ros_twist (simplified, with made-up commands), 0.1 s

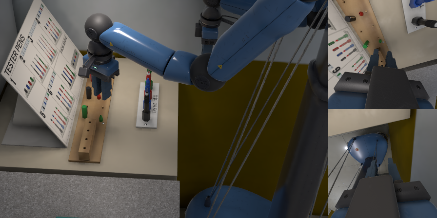R 223 -237 963, 1 0 -100, 0 -100 0, 30. L 537 16 984, 0 0 -100, -84 54 0, 22. Base. Camera 358 1171 1943, 0 -75 -66, -100 -4 5

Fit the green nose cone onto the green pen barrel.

right_twist: {linear: {x: 0.004, y: 0.001, z: -0.005}, angular: {x: 0.00, y: 0.00, z: 0.00}}
right_gripper: {position: 0.030}
left_twist: {linear: {x: 0.024, y: 0.011, z: -0.165}, angular: {x: -0.02, y: -0.01, z: 0.98}}
left_gripper: {position: 0.022}
cmd_vel: {linear: {x: 0.000, y: 0.000}, angular: {z: 0.00}}
